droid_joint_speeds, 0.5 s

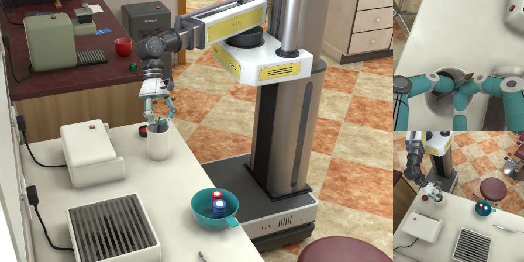R joints -25 26 26 28 -72 30, 519 340 126, 9 54 -84, 99 -17 0, 6, tips 0 -15 133, 9 5 131, -5 5 132. Torso joints 632. Camera 883 1576 929, -32 -78 -54, -93 37 1

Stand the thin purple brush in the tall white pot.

[0.00, 0.000, 0.000, 0.00, 0.00, 0.00, 0.94, 0.000, -0.007, 0.003, 0.004, 0.001, 0.001, -0.005, 0.008, 0.005, 0.000]
